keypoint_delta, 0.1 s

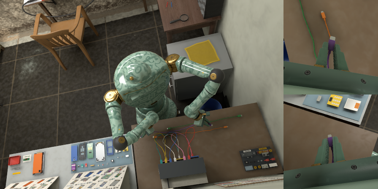R -276 1491 290, -48 77 -42, -65 0 76, 11. L 205 1491 356, 60 77 -24, -35 -2 -94, 14. Base. Camera 1577, -17 91 38, 98 18 0

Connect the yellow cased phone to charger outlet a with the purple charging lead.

R506453507493501508507501492 L496455508502500510494499484 B500500500
